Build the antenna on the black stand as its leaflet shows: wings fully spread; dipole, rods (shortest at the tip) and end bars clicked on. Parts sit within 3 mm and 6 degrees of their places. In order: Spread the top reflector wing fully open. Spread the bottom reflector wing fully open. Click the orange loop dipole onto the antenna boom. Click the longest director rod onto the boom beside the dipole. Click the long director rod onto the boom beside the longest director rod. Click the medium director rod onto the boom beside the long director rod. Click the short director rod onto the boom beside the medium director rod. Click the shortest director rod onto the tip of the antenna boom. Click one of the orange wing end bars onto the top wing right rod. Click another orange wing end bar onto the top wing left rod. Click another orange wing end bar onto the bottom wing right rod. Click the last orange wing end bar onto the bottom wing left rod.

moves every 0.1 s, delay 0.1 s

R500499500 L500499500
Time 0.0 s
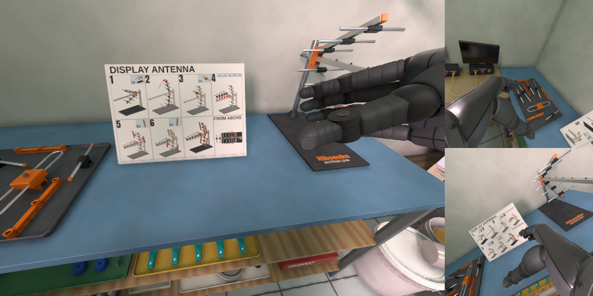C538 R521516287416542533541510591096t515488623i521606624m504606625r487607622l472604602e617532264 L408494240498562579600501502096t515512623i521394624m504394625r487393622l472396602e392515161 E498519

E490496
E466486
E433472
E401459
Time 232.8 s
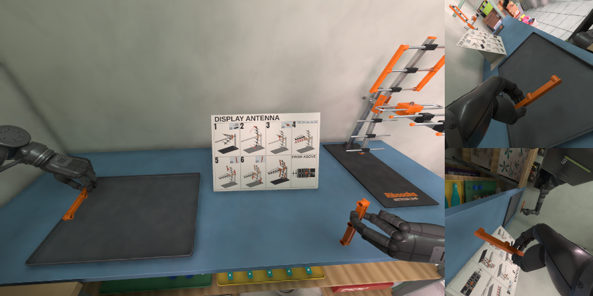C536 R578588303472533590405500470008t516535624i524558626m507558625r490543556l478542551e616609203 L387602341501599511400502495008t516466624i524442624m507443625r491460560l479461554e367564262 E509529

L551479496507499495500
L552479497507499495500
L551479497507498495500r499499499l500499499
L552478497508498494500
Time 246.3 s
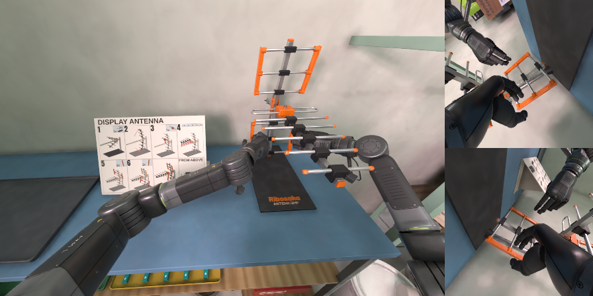C536 R578592381502533594400504500028t515525624i524569625m506568625r490540565l478539559e604599266 L521585375480515597402495480028t515475624i524432625m506432625r490460566l479461560e434593307 E509529

R506517460 L470500471500489501500
R505512456 L477500480500492501500
R503507454 L488499490
R502503455m500501500 L495500496500498501500
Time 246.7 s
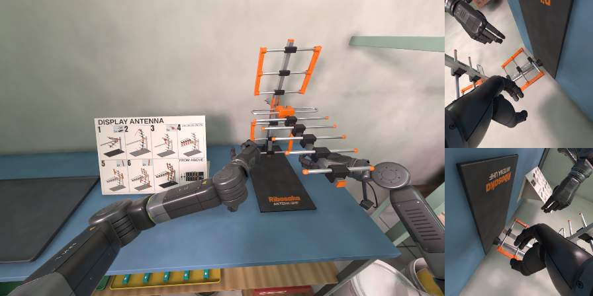C536 R581598365502533594400504501028t515525624i524568625m506568625r490540566l478539559e610604252 L512585367469514594405494470028t515475624i524432625m506432625r490460566l479461560e431596305 E509529

R501501464
R500500474
R500499487 L499499500
hold
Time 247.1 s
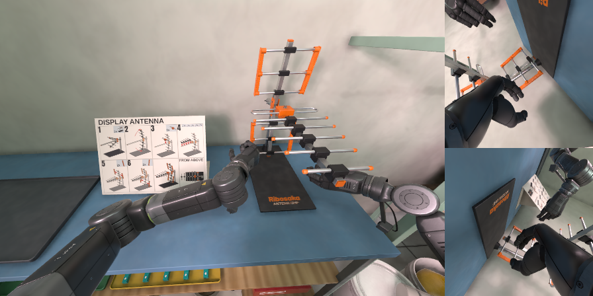C536 R581599351502533594400504500029t515525624i524568625m506569625r490540566l478539559e616606236 L511585366468514594405493469028t515475624i524432625m506432625r490460566l479461560e430596305 E509529

hold
hold
hold
R499499499
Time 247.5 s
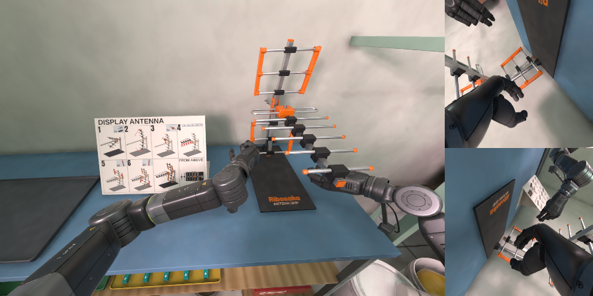C536 R581599351502533594400504500029t515525624i524568625m506569625r490540566l478539559e616606236 L512585366468514594405493469028t515475624i524432625m506432625r490460566l479461560e430596305 E509529

hold
hold
hold
L499499499
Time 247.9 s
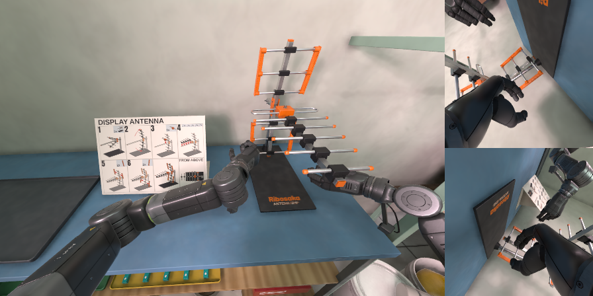C536 R581599351502533594400504500029t515525624i524568625m506569625r490540566l478539559e616606236 L512585366468514594405493469028t515475624i524432625m506432625r490460566l479461560e430596305 E509529

hold
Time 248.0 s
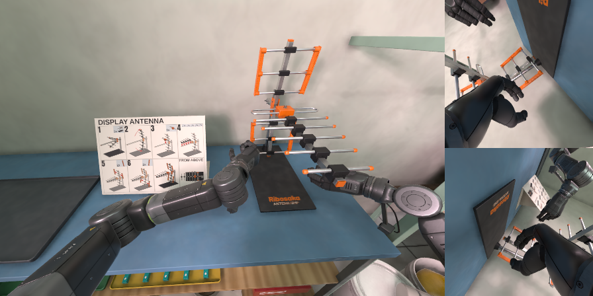C536 R581599351502533594400504500029t515525624i524568625m506569625r490540566l478539559e616606236 L512585366468514594405493469028t515475624i524432625m506432625r490460566l479461560e430596305 E509529

hold
hold
hold
hold
hold
hold
L499499499
done
